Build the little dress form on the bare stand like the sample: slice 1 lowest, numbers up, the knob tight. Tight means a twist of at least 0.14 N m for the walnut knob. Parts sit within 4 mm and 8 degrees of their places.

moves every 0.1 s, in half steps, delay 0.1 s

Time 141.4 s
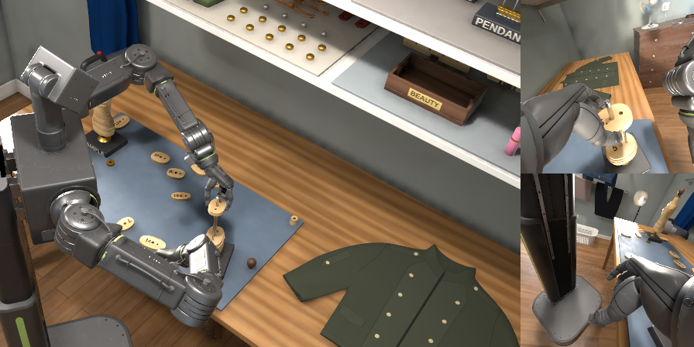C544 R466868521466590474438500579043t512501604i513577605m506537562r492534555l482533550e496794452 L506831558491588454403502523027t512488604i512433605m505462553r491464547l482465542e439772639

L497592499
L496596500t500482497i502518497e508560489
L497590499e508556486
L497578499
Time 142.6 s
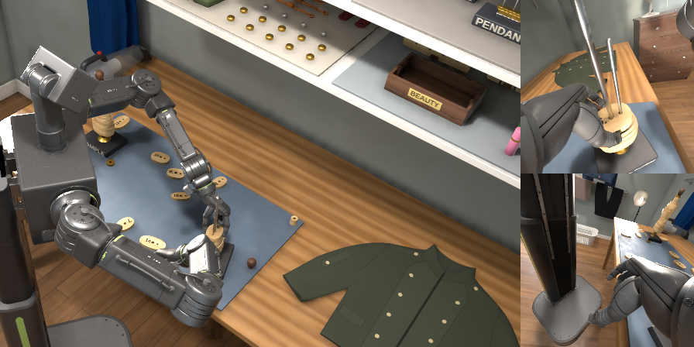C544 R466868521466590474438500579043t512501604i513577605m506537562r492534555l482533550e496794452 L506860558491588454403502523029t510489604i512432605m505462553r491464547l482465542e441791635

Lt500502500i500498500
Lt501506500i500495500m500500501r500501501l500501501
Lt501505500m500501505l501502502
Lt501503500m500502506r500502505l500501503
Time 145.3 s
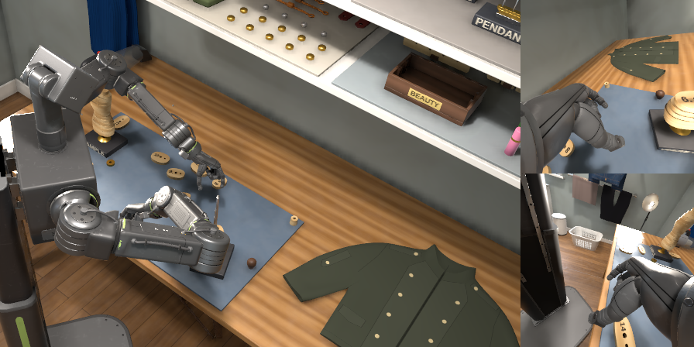C544 R441863559470590470430501571043t512501604i513577605m506537562r492534555l482533550e500799494 L500853602514589457404502472037t512495604i512426605m505464562r492466556l482468550e411789652

R521544625504492498500e442544607 L464500609503448501500
R520546616504494498500e435550597 L464500609501450502500
R515548599504494498500e431556581 L464500602501456502500
R508548578e431558565 L469500592501462502500
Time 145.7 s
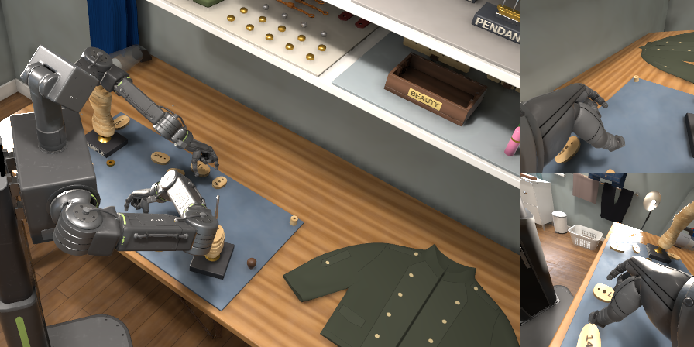C544 R443870579472591469427501568043t512501604i513577605m506537562r492534555l482533550e492805511 L495853619525589463415501447037t512495604i512426605m505464562r492466556l482468550e400789655

R498544551e442550543 L474500573503472501500
R492538527e455540527 L481500553503480501500
R492526511502500499500 L488498532
L494498515
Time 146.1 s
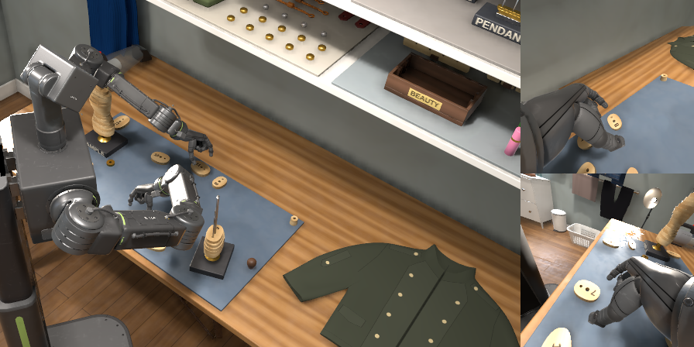C544 R444877589473591469425500567043t512501604i513577605m506537562r492534555l482533550e482813519 L491854633530590468426501433037t512495604i512426605m505464562r492466556l482468550e394788655

L497498504500498500500
hold
hold
hold
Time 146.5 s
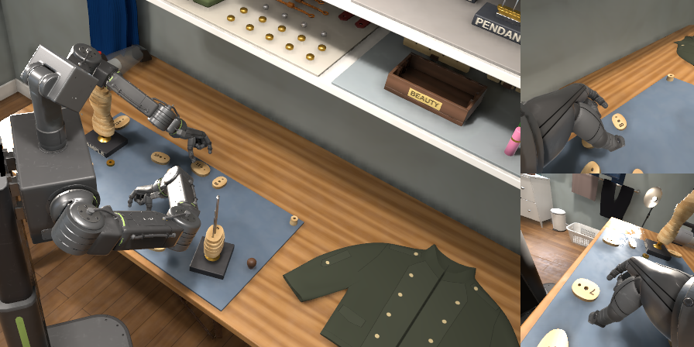C544 R443879590473591469425500567043t512501604i513577605m506537562r492534555l482533550e481815520 L490854635531590469427501431037t512495604i512426605m505464562r492466556l482468550e393787656

hold
hold
hold
L502498495
R501498497
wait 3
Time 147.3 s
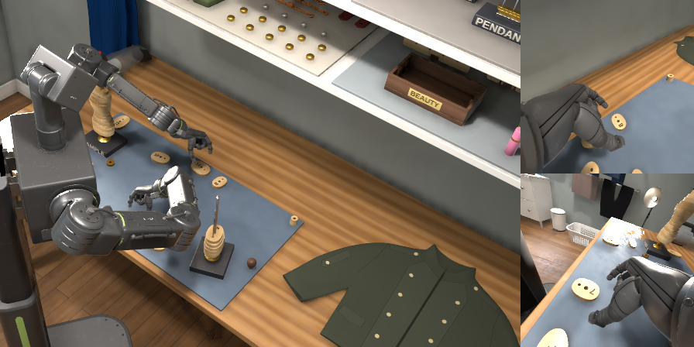C544 R443879590473591469425500567043t512501604i513577605m506537562r492534555l482533550e481815520 L491854634531590469427501431037t512495604i512426605m505464562r492466556l482468550e393787656

R492504493t501503500i500498500 L498498496
R483510489t501506501i500494501e493516492
R468520483500502500500t500502500i500498500e487530484
R456526478t500506500i500494500e481542478
R451536477t500512499i500488499m500500498r500500498l500500498e473548476
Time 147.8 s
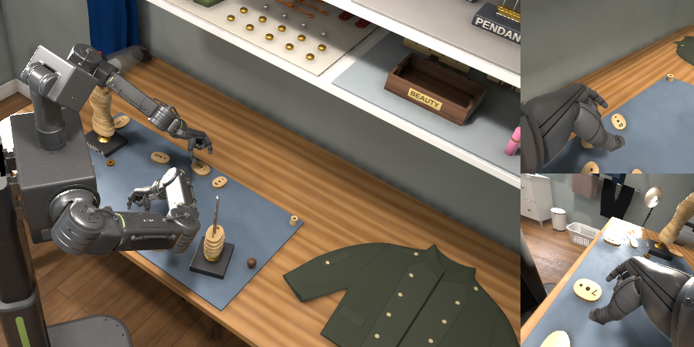C544 R442880589473591470426500567037t513505605i513573606m506537562r492534555l482533550e480817519 L491854634531590469427501431037t512495604i512426605m505464562r492466556l482468550e393787656

R456542478500502500500t500498500i500502500m500500501r499500500l500499500e468552479
R468542483r500500501e465548485
R481540490r500500501l500500501
R490532494t500497500
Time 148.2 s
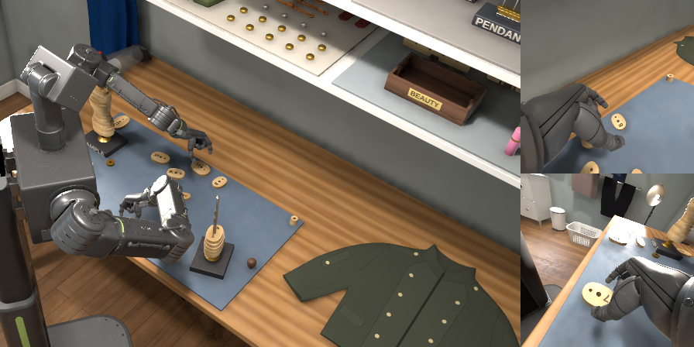C544 R435886586473591470426500568034t513507605i513572606m506537562r492534555l482532550e476824515 L491854634531590469427501431037t512495604i512426605m505464562r492466556l482468550e393787656

R495524496
R498516496
hold
hold
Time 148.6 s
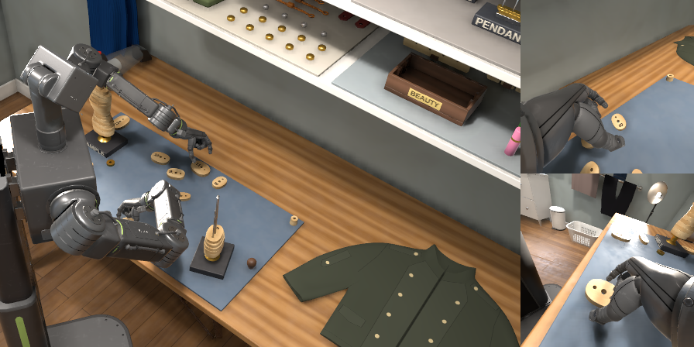C544 R434890586472591470426500568039t513504605i513574606m506537563r492534555l482533550e473827515 L491854634531590469427501431037t512495604i512426605m505464562r492466556l482468550e393787656

Rt500502500i500499500
Rt500508500i500493500
Rt499512500i499489500
hold
Rt499500500i499500500
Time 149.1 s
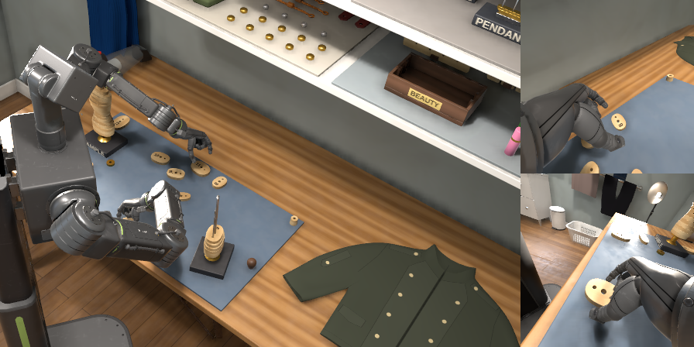C544 R434890586473591470426500568034t514508605i513571606m506537563r492534555l482533550e473827515 L491854634531590469427501431037t512495604i512426605m505464562r492466556l482468550e393787656

Rt500507499i501492499m500500498r500500499l501500499
Rt500516498i501483498m500500497r500500497l501500498
Rt500522496i502476496
Rt500522495i502478495m500500497l501500498
Rt500522495i502476494r500500498l500500498
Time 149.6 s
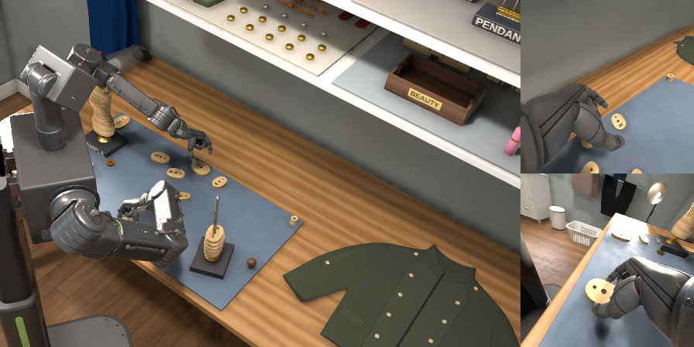C544 R434890586472591470426500568024t514514604i513566605m506537560r492534553l482533548e473827515 L491854634531590469427501431037t512495604i512426605m505464562r492466556l482468550e393787656

Rm500500497r500500498
Rr500500498l500500498
Rt501521495m500500497r500500498
hold
Rm500500498r500500498l500501498
R501500497m500500498
R501488497
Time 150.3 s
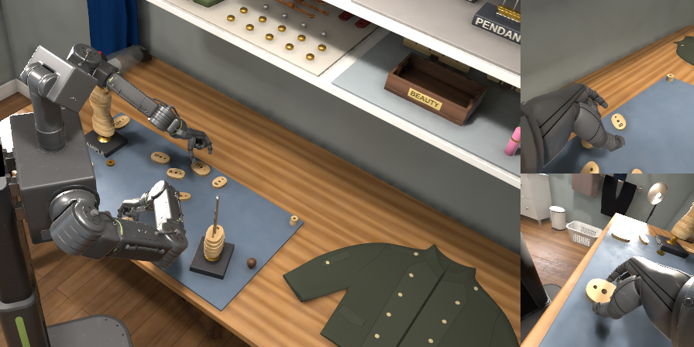C544 R434890586472591470426500568024t514515604i512566605m506537555r492534549l482533545e473827515 L490854634531590469427501431037t512495604i512426605m505464562r492466556l482468550e393787656

R503470496m500501498r500501499l500501499
R508442493t501517496i503481496
R515414490500502500500t500509499i502489499l500501499
R525392484500504500500t500508499i502490499r499501499
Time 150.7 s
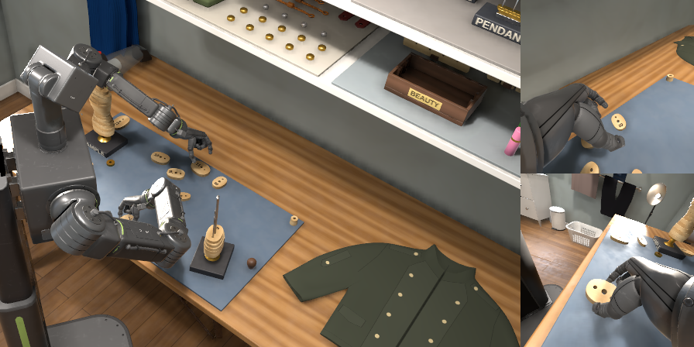C544 R434886585473591470427500568024t513515604i513566605m506538552r492535548l482535543e475826514 L491854634531590469427501431037t512495604i512426605m505464562r492466556l482468550e393787656

R538376477500506500500t500511498i501487498e563450465
R546368472501508502500t500516497i501483497e567442461
R552364469499508503500t501518496i501481496r500501499
R555364468499508503500t501521495i502479495
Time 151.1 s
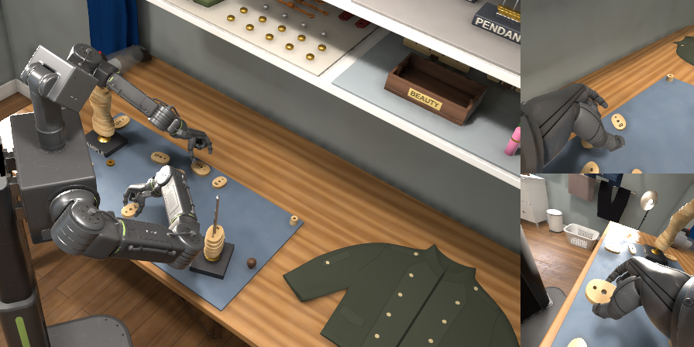C544 R440867583472592472429500570025t513514604i513565605m506538552r491535547l482535543e484820509 L491854634531590469427501431037t512495604i512426605m505464562r492466556l482468550e393787656

R560364467498508501500t502523494i503477494e563418461
R564366467498508501500t502522495e561408462
R570370469498510501500t502521495i503478495e559392463
R574374469498510501500e550398461
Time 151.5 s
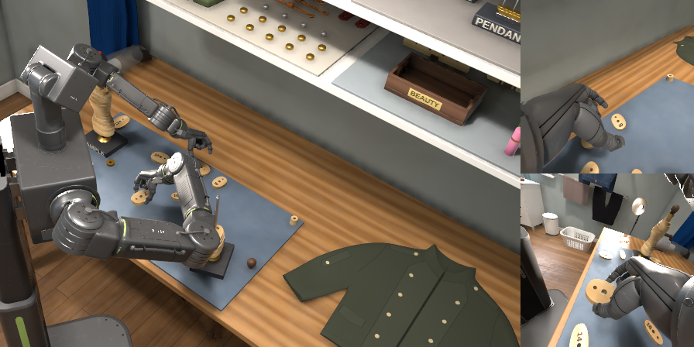C544 R450847578470592473432500574024t513514604i513565605m506538552r492536547l482535543e494808502 L491854634531590469427501431037t512495604i512426605m505464562r492466556l482468550e393787656

R581378469498510501500t501520496i502480496e541402459
R588382470498508501500t502519496e533404461
R597388472498508501500i502481496e528392464
R600396475500508500500t501518496i502482496e521390468
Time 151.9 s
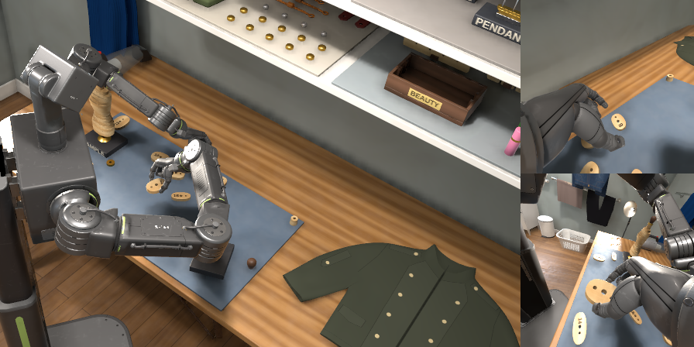C544 R462828574469591474436500577024t513514604i513565605m506538552r492536547l482535543e501793496 L491854634531590469427501431037t512495604i512426605m505464562r492466556l482468550e393787656

R600404475500508500500t501517497e516394471
R592418477e508412477 Le504500500
R581434481501504502500t501518496e502436483
R559462486t501517497i502484497e501470493
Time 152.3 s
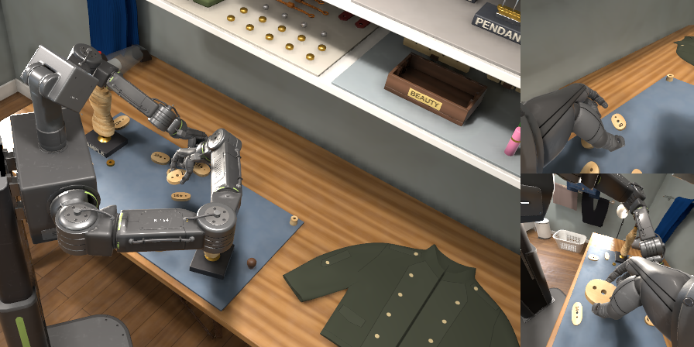C544 R478814570468591475439500579025t514514605i513565605m506538552r492536547l482535543e504776490 L491854634531590469427501431037t512495604i512426605m505464562r492466556l482468550e393787656

R538488491500502500500t500516497i501485497
Rt500510499i500490499
R508504493i500491499
hold
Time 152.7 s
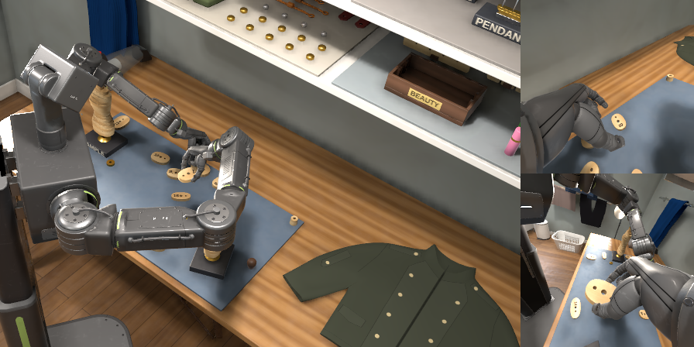C544 R484811569467591476440500580025t513513605i512565605m506538552r492536547l482535543e504773489 L491854634531590469427501431037t512495604i512426605m505464562r492466556l482468550e393787656

R500500496
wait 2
B501498502
B503491510
B506481522
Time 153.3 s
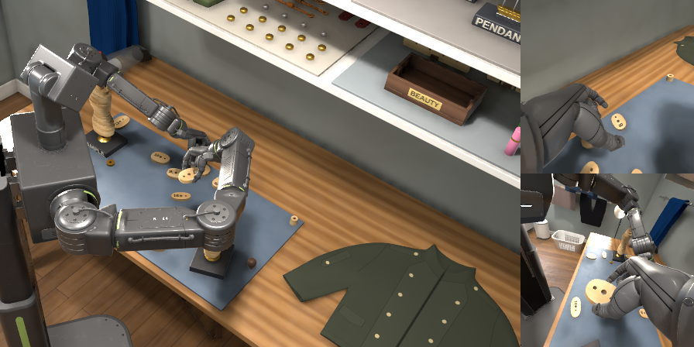C544 R484811569467591475440500580025t513513605i512565605m506538552r492536547l482535543e504773489 L490854634531590469427501431037t512495604i512426605m505464562r492466556l482468550e393787655

B510471534
B514462544
B518454554
B521447562
